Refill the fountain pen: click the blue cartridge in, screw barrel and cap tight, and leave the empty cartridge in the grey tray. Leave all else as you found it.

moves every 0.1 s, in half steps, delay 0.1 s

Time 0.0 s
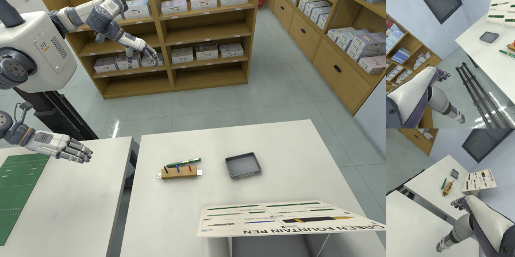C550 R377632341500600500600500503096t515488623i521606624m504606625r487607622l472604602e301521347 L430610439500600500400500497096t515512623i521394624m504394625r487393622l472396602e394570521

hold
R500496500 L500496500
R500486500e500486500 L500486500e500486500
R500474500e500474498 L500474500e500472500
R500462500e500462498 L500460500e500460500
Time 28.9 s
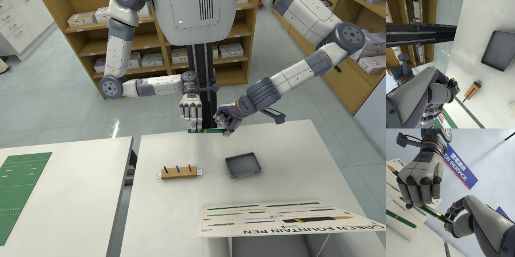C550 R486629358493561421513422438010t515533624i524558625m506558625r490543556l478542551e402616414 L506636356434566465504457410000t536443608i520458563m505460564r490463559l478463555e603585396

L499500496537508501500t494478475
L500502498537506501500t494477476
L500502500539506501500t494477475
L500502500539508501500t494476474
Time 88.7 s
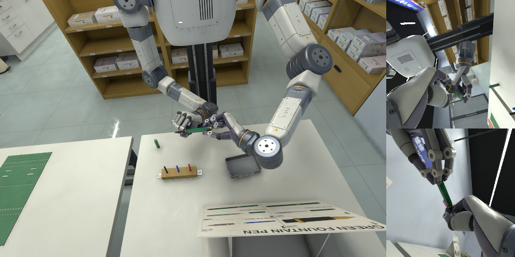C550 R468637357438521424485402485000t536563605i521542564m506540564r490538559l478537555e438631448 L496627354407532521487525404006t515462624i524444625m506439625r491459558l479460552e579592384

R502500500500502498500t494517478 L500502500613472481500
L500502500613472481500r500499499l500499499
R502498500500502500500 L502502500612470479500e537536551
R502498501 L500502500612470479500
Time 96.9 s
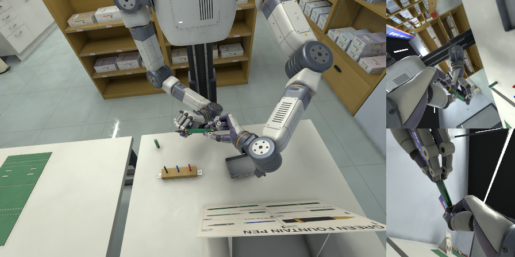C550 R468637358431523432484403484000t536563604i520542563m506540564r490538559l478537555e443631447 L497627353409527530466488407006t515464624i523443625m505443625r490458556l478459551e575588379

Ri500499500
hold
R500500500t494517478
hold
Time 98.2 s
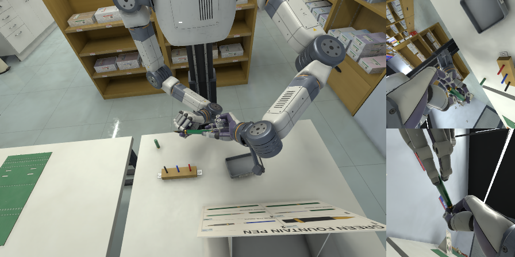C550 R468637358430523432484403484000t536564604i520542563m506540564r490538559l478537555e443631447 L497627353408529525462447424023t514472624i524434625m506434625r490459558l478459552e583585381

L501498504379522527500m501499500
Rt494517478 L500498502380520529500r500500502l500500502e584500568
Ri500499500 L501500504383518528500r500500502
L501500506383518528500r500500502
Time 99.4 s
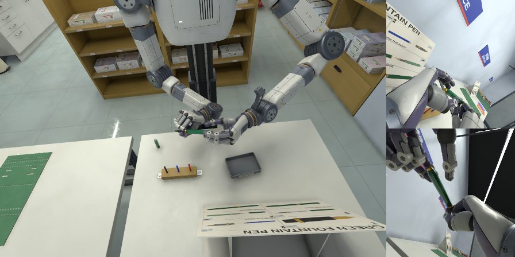C550 R468637358430523432484403484000t535564605i521542563m506540564r490538559l478537555e443631447 L497626354401503512513517598029t515475624i524432625m507431625r490459566l479460559e608601420

L499510496382514533500
L497510495383514535500
L496508493389516533500
L497506495395516532500
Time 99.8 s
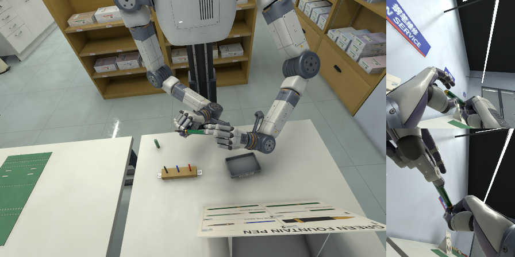C550 R468637358430523432484403484000t535564605i521542563m506540564r490538559l478537555e443631447 L497627354403495524508587549029t515475624i524432625m507431625r490459566l479461560e588612410

L497502495415512525500
L497500495441508519500
L498498499456506513500e438470447
L498496499469504509500
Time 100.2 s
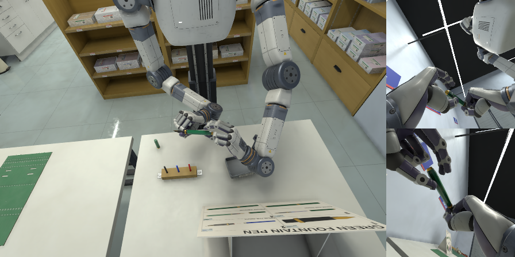C550 R468637358430523432484403484000t535564605i521542563m506540564r490538559l478537555e443631447 L497627354406496534493600494029t515475624i524432625m507431625r490459566l479461560e565609395

L497498497486502503500e482482478
hold
Ri499501501
hold
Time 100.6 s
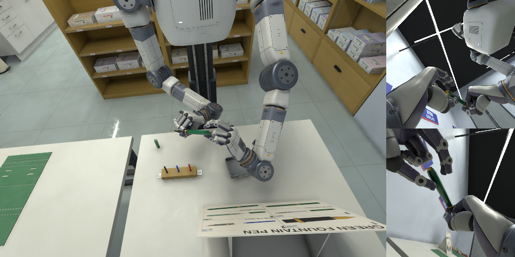C550 R468637358430523432484403484000t535564605i521542563m506540564r490538559l478537555e443631447 L497627354407497536491598485029t515475624i524432625m507431625r490459566l479461560e560606389

hold
R500498500 Lt500499500i500502500m500502500
R500494500 L499498496t500496500i500505500m500505500
hold
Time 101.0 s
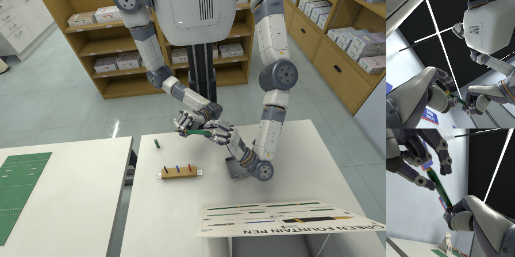C550 R468637358430523432484403484000t535564605i520542563m506540564r490538559l478537555e443631447 L497627354407497536491598485027t515475624i524433625m507433625r490459566l479461560e560606389

Lt500496500i500505500m500505500
Lt500497500i500505500m500505500
Rt495517478 Lt500497500i500505500m500505500
Ri499500501 Lt500496500i500505500m500505500
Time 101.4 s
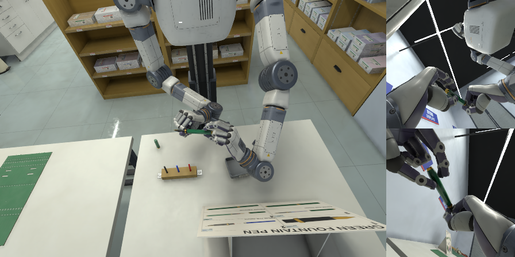C550 R468636358430523432484403484000t535564605i520542563m506540564r490538559l478537555e443631447 L497627353407497536491598485017t515471624i524439625m507439625r490459566l479461560e559605389

Lt500496500i500505500m500505500
Lt499501500i500505500m500505500
Ri499499500 Lt499509500i500486500m500485499
Lt499510500m499482499
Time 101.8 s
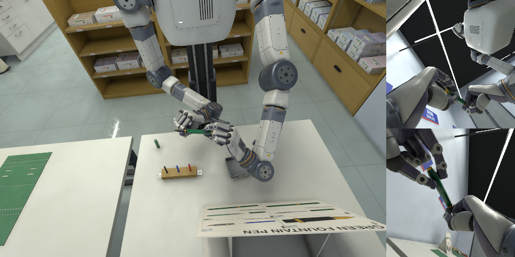C550 R468636358430523432483403484000t535564605i520542564m506540564r490538559l478537555e443631447 L497627353407497536491598485012t515471625i524445626m507443626r490459566l479461560e559605389

hold
Lt500502500m500497500
Lt501499500
Lm500503500
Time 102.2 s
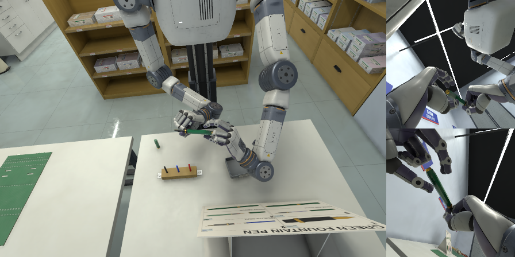C550 R468636358430523432484403484000t535564605i520541564m506540564r490538559l478537555e443631447 L497627353407497536491598485036t514479625i524429626m506427625r490459566l479461560e559605389

Ri500501500 L506500499
L512500497500498498500
L512500497e508504506
Le499504506
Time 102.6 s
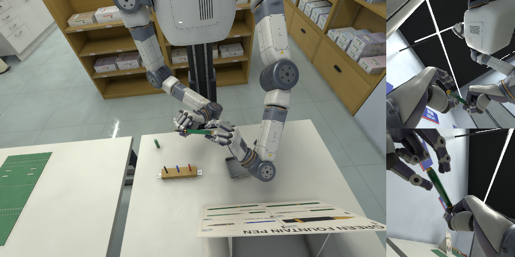C550 R468636358430523432484403484000t535564605i521542563m506540564r490538559l478537555e443631447 L498627353406498535492598484034t515478625i524429626m506429625r490459566l479461560e560605389

hold
L498500500
hold
hold
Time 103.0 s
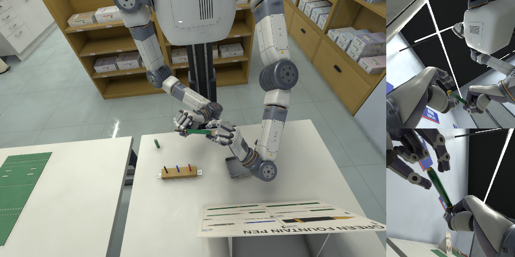C550 R468636358430523432484403484000t535564605i521542563m506540564r490538559l478537555e443631447 L499627353406498535492598484034t515478625i524429626m506429625r490459566l479461560e560606390

R500500500500496498500 L500500502496496499500
R500502498500492498500i499499501 L499500506489490497500
R500504498497488497500 L500500510484486494500
R500504498497486497500 L501498512476484494500
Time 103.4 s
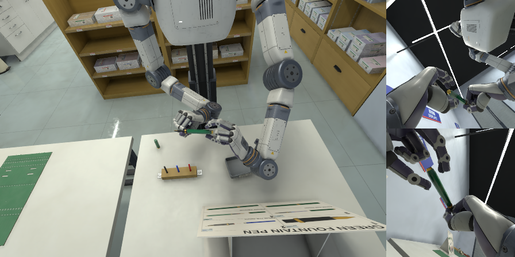C550 R468637358433523429483403484000t535564605i521542564m506540564r490538559l478537555e442631447 L498627353405501531494598479034t515478625i524429626m506429625r490459566l479461560e564606391

R499504496497486497500 L498498511442484500500
R499504496497486497500 L497500511405488507500
R499504494497484497500t495517477 L497498511385492507500
R499506496497484497500i500501500 L497500511382496504500
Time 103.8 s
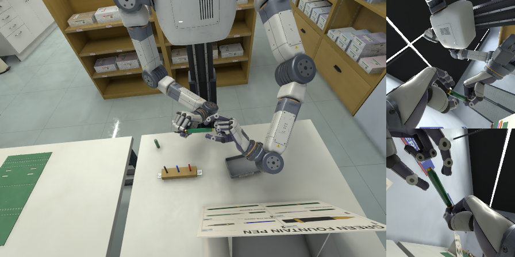C550 R469638357442523422482403485000t535564605i520541564m506540564r490538559l478537555e437631448 L498627355402512518497576435034t515478625i524429626m506429625r490459566l479461560e574604392

R499504496495484497500 L498500511383500500500
R501502498495486497500 L499500513384504497500
R501502498497488497500i499500501 L498498511386506497500
R500502498499490496500 L498498509390510496500
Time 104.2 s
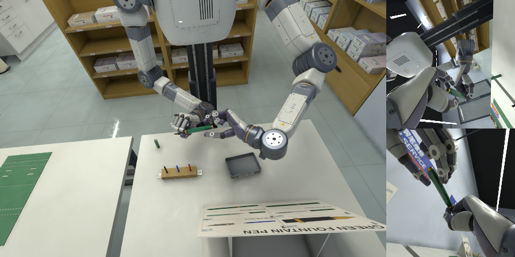C550 R469638356451522416482403485000t535564605i521542563m506540564r490538559l478537555e432631448 L497628357402520503497501400034t515478625i524429626m506429625r490459566l479461560e587597392

R498502499500494498500 L499498504396516496500
L500500500404520496500e543468508
L500500500406522496500
L502500500407522498500
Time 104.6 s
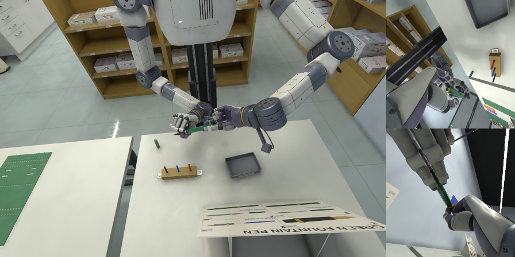C550 R469639355454522414481403485000t535564605i521542563m506540564r490538559l478537555e430631448 L497628358403523498486433427034t515478625i524429626m506429625r490459566l479461560e598590395

L502500500407520498500
L500502502407520498500
L500500502407522498500
L500500500407522498500
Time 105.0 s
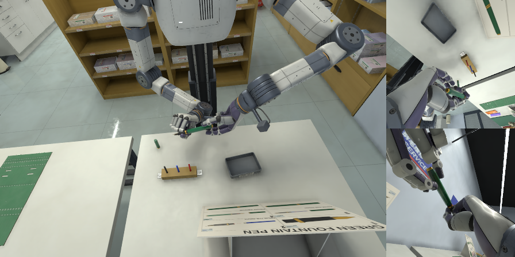C550 R469639355454522414481403485000t535564605i521542563m506540564r490538559l478537555e430631448 L497628358403523498478403489034t515478625i524429626m506429625r490459566l479461560e606587400

L501500498407520498500
L500500500413518498500
L500500502444512499500
hold
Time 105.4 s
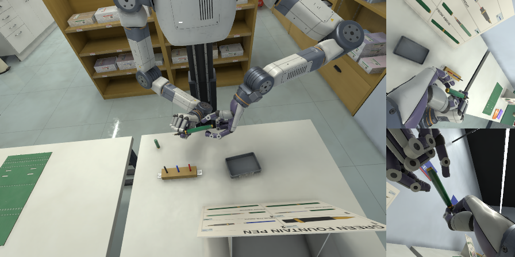C550 R469639355454522414481403485000t535564605i521542563m506540564r490538559l478537555e430631448 L497627358403523499480417552034t515478625i524429626m506429625r490459566l479461560e611589408

hold
hold
hold
hold
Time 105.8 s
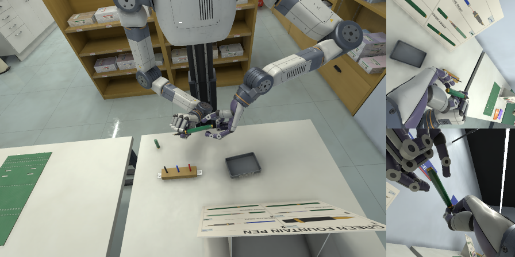C550 R469639355454522414481403485000t535564605i521542563m506540564r490538559l478537555e430631448 L497628358403523498480419555034t515478625i524429626m506429625r490459566l479461560e612590410

R502498501 L502502500
L500502498
L500502498
hold
hold
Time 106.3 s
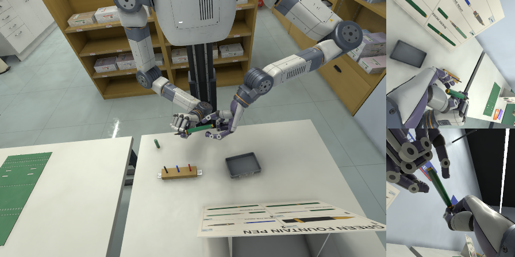C550 R469639355454522414481403485000t535564605i521542563m506540564r490538559l478537555e430631448 L497628358403523498480419555034t515478625i524429626m506429625r490459566l479461560e612590410

R500500500 L500498502t500494500i500506500m500505500
L499498504498500500500
L499498504t500495500i500506500m500505500
L500500502500500500500t500495500i500506500m500505500
Lt500495500i500506500m500505500
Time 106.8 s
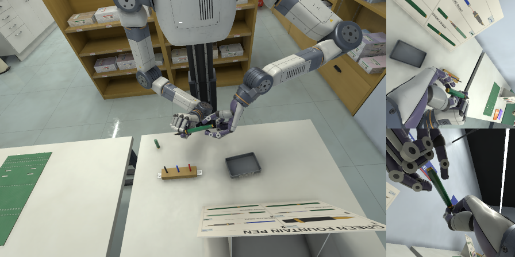C550 R469639355454522414481403485000t535564605i521542563m506540564r490538559l478537555e430631448 L497628358403522498480419555023t515472625i524435626m506434625r490459566l479461560e612590411

Lt500495500i500506500m500505500
Lt500495500i500506500m500505500
Lt499495500i500506500m500505500
Lt499499499i500502499m500505500
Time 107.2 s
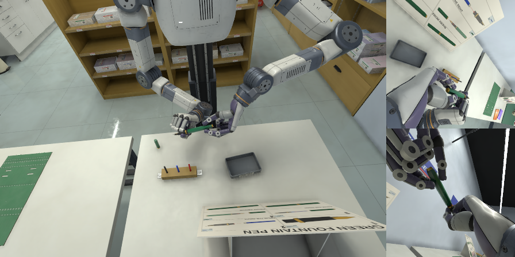C550 R469639355454522414481403485000t535564605i521542563m506540564r490538559l478537555e430631448 L497628358403523498480419555011t516467625i524442626m506440625r490459566l479461560e612590411

L500500500506498501500t500495498i499504498m500501499
L500500500544490502500t501488496i498506498m500503498r500500498l500499498
L500500500585480502500t501485495i498507498m500504497r500500497l501500497
L500500498610476502500t502486496m500506497l501500497
